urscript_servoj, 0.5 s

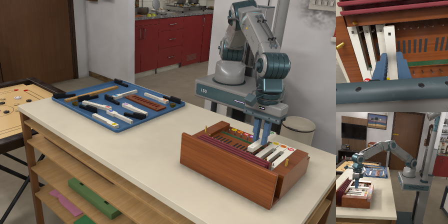R joints -33 55 15 58 -14 68 47, 578 428 121, 1 0 -100, -2 -100 0, 16. Torso joints 522. Base. Camera 1388 765 551, -69 -60 -39, -67 74 4
servoj([-0.5685, 0.9664, 0.2656, 1.0048, -0.2378, 1.1905, 0.8252])
rq_move(218)
set_torso([0.522])
set_base([0.000, 0.000, 0.0000])

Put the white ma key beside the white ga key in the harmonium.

servoj([-0.5631, 0.9862, 0.2656, 1.0043, -0.2345, 1.1753, 0.8188])
rq_move(255)
set_base([0.000, 0.000, -0.0001])
